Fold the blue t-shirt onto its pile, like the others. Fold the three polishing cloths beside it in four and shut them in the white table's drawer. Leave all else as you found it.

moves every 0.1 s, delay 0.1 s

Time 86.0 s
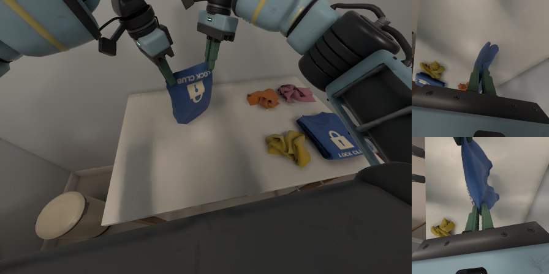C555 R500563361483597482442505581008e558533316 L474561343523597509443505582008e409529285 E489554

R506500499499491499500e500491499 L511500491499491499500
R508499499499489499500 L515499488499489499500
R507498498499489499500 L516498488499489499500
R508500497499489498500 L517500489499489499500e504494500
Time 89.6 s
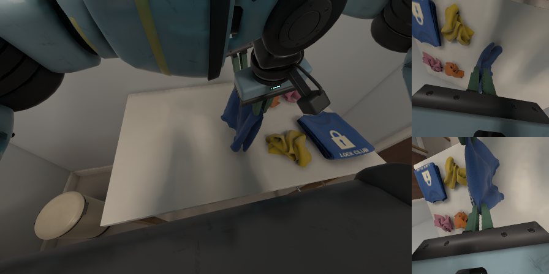C555 R525566347530593482406526478007e570512309 L532564316520594528405525484007e445517287 E489554

hold
hold
hold
hold
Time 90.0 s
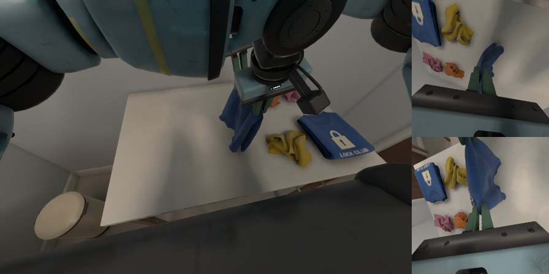C555 R525566347530593482406526478007e570512309 L532564316520594528405525484007e445517287 E489554

hold
hold
hold
hold
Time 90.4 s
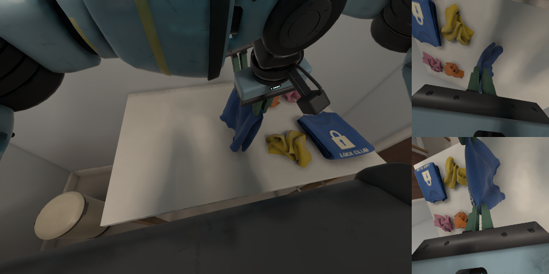C555 R525566347530593482406526478007e570512309 L532564316520594528405525484007e445517287 E489554

hold
hold
hold
hold
